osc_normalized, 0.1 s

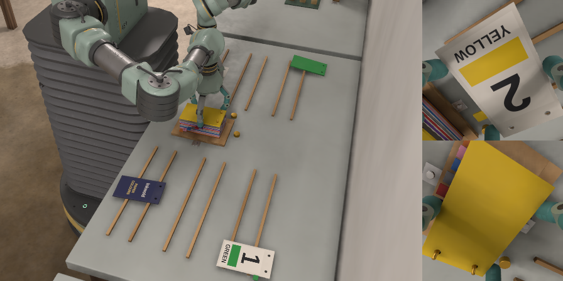R 391 -114 62, 0 1 -100, -3 100 1, 96, tips 0 -62 146, 46 28 147, -45 27 147. L 340 38 91, 0 0 -100, -1 100 0, 99, tips 0 61 146, 48 -28 146, -48 -28 147. Base. Camera 717 -1149 968, -21 69 -69, 95 30 2

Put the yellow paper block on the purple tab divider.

[0.004, 0.004, 0.010, 0.000, 0.000, 0.000, -0.34, 0.000, -0.006, 0.000, -0.006, 0.000, 0.000, 0.000, 0.006, 0.000, 0.000, 0.000, 0.000, 0.000, 0.000, 0.000, -0.36, 0.000, 0.000, 0.000, 0.000, 0.000, 0.000, 0.000, 0.000, 0.000, 0.000, 0.000, 0.000]
